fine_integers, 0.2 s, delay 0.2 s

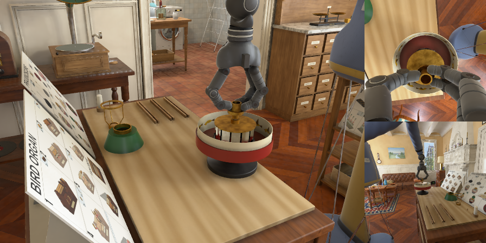R 689 68 185, -1 0 -100, -100 9 1, 15, tips 0 -21 158, 15 13 159, -15 20 161. Camera 1069 731 493, -30 -86 -42, -94 33 0
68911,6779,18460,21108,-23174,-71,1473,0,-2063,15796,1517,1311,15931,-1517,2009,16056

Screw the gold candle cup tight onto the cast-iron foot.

68946,7059,18546,18620,-25309,25,49,0,-1235,15390,1517,1059,15773,-1517,780,15461
